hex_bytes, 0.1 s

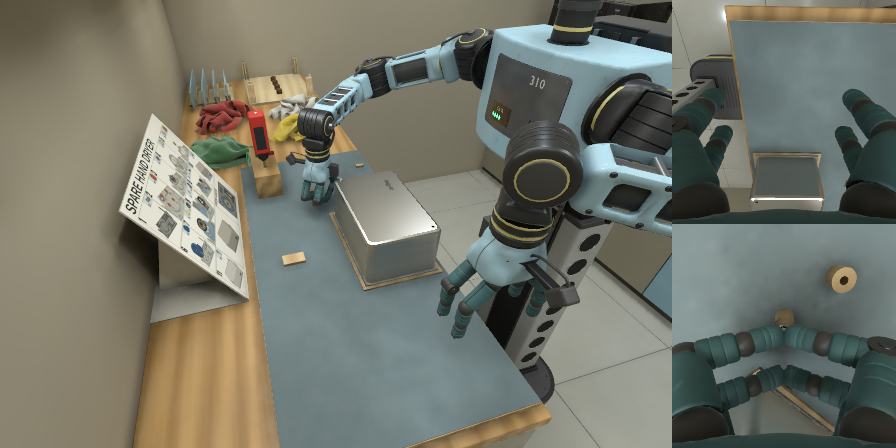R -58 553 803, -1 100 0, 41 0 91, 0, tips 19 -8 109, 19 8 109, -19 6 108, -19 -6 108. L 195 398 315, 0 100 1, -96 0 -28, 95, tips 18 56 132, 19 -56 131, -19 -56 131, -19 56 131. Base. Camera 1440, -2 62 79, 100 3 0

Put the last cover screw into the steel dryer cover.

7FD7FD79B800800800FFF80080080080080080080080080080080080080080080080080080024E800800800800800800800800800800800800800800800
